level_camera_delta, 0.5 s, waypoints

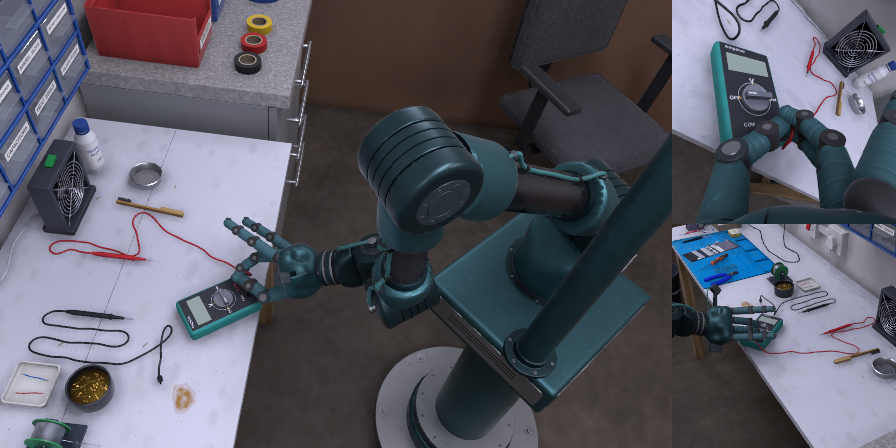R -85 845 553, -90 42 11, -20 -63 75, 0, tips 0 -4 143, 35 98 133, 12 2 147, -12 5 147, -35 95 135. Camera 1654, 7 77 63, 100 -9 0

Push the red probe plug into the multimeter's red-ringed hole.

R500511501500500499500t500505498i500500500m500493497r500491497l500500500
